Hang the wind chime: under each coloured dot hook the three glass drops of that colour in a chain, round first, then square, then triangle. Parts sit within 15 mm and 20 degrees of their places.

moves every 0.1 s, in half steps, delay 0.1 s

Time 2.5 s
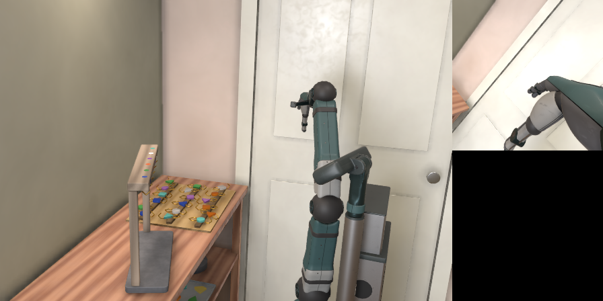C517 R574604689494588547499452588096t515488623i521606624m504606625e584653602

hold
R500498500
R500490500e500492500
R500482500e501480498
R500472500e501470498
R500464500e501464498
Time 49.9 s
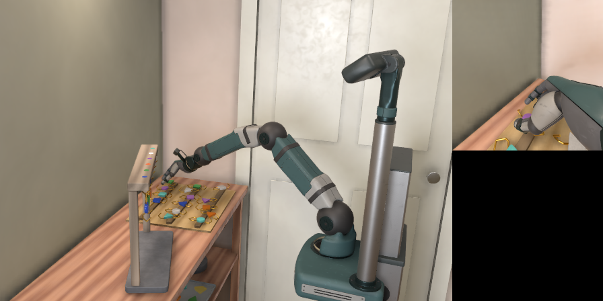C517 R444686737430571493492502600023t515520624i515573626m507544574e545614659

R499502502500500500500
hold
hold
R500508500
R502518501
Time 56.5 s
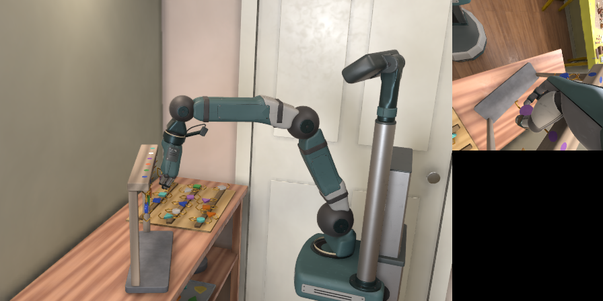C517 R459636605468576556496558419013t516527624i515566625m507544569e561590610

R480506502501492515500
R486510504502490520500
R488514504503486522500
R492514506505486523500
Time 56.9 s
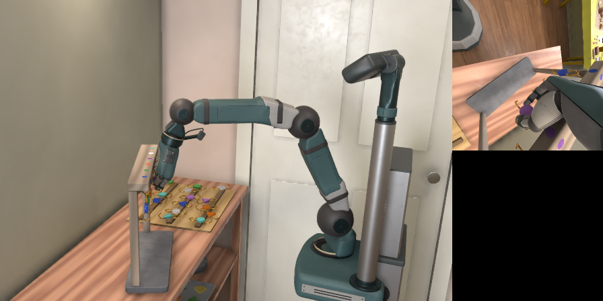C517 R455637605458572555494558419013t516527624i515566625m507544569e563589611

R492512504505486523500
R495510502504488518500
R497508501504492514500
hold
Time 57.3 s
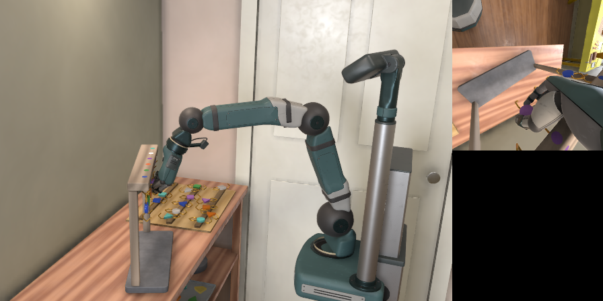C517 R453640606443563552493560420013t516527624i515566625m507544569e570586612

hold
hold
Rt500502500i500498500
Rt501500500i500499500
Rt500498500i500502500
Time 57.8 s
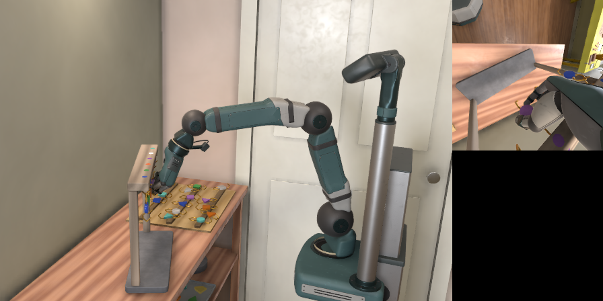C517 R453640606440561552492560420013t516527624i515567626m507544569e571586612

Rt500497500i500503500
hold
Rt500499500i500501500
hold
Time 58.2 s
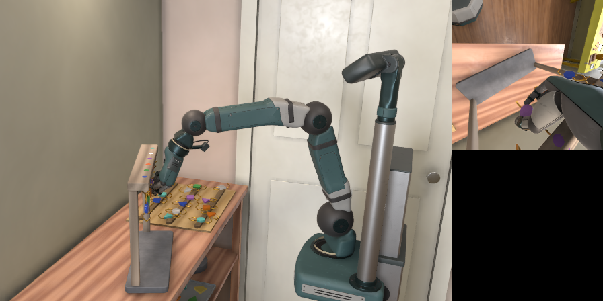C517 R453640606440561552492560420018t516524624i515570626m507544569e571586612

hold
R504498499
R513494498
R529490497500498500500
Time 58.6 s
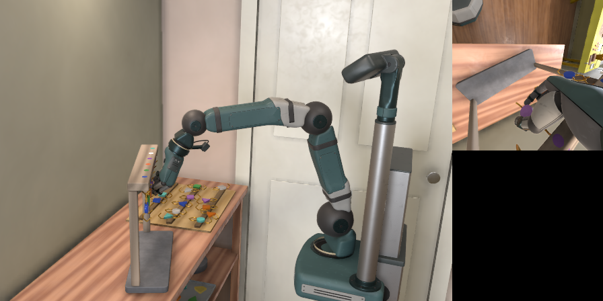C517 R453640606440561552492560420018t516524624i515570626m507544569e571586612

R544488496
R550492497500498500500m500500501
R543498498500498500500t500499500i500501500m500500503
R526502499m499500504
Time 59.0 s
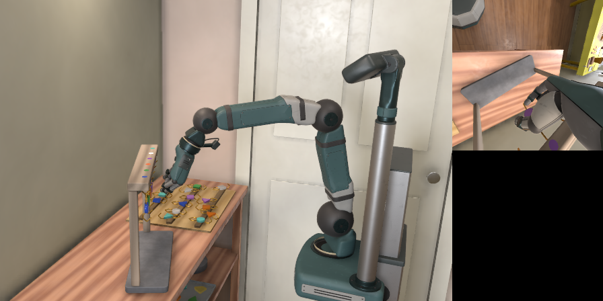C517 R462638605439561551493560420017t516524624i515570626m507544569e579584613

R511502498m499500504
hold
R500500500m500500502
hold
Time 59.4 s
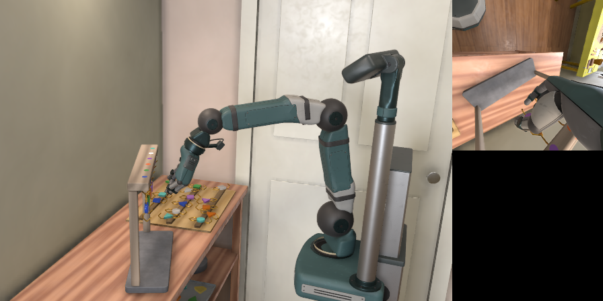C517 R464638605439561551494560420019t516524624i515571626m506543573e583584613

Rt500498500i500502500
R501504509497506501500
R502512520493514502500
R503522535486528504500
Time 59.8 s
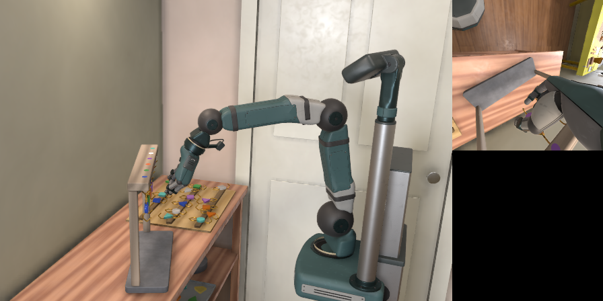C517 R464639607441562552490558419021t515522624i515573626m506544574e583583613

R502532549481540506500t500499500
R502542566474552508500
R503550582471560511500
R502556590467566514500
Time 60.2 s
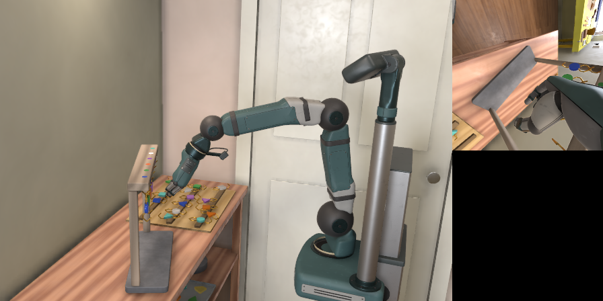C517 R465646617454567558464546419022t515521624i515573626m506544574e584583614

R503560594466568513500
R501564600466568513500
R499570604466568513500
R497566605464568513500
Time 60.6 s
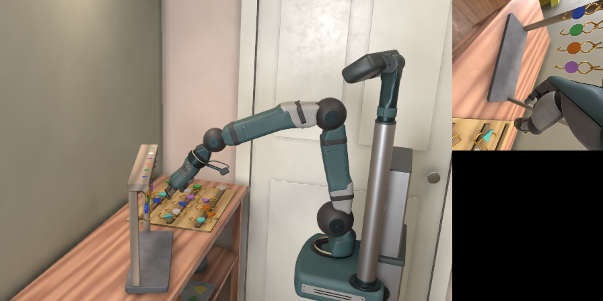C517 R466660636476579557425522438022t515521624i515573626m506544574e583584616

R493560604464568513500
R489550602464568513500
R489542598462566512500
R486534593462564510500
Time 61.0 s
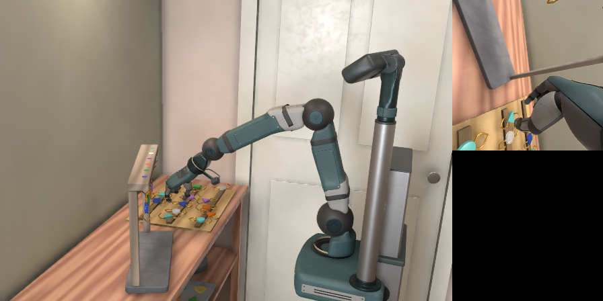C517 R465672656493591541403503477022t515521624i515573626m506544574e574585620

R486528588462562510500
R486526580467556510500
R488526570471550509500
R491530556476540507500
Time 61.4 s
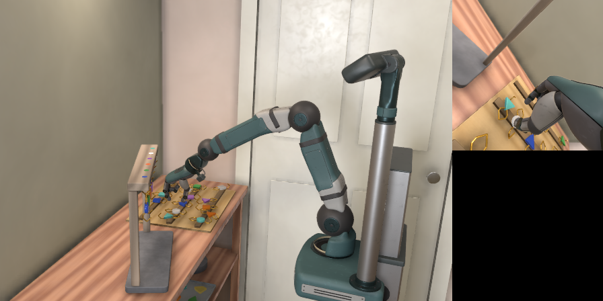C517 R462678671499598518402496520022t515521624i515573626m506544574e566589627

R495532545481532506500
R498530531488520504500
R498526516495510502500
R500516506
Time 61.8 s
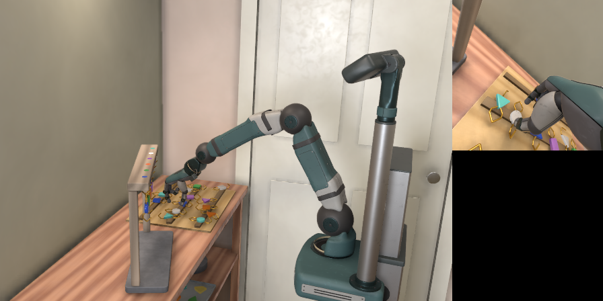C517 R461684679499600506408496540022t515521624i515573626m506544574e560592632

hold
R502500501
hold
hold
R500506500
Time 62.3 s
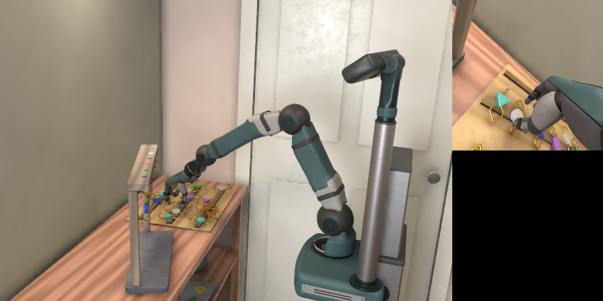C517 R461686679498600506408496540022t515521624i515573626m506544574e559592633

R500516500
R500524500
R500526500
R502526501
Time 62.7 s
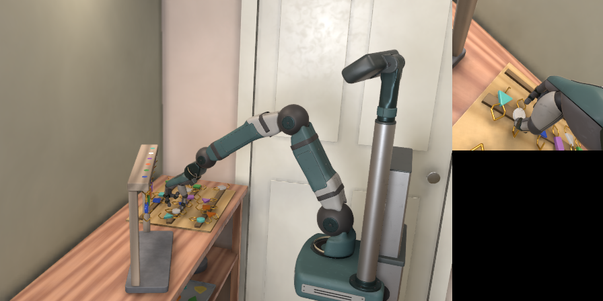C517 R461689679498600506408496540022t515521624i515573626m506544574e557593634

R500522500t500502500i500497500
R500516500t500508500i500491500
R500510500t500504500i500495499m500500499
Rt500504500i500494499m500500501
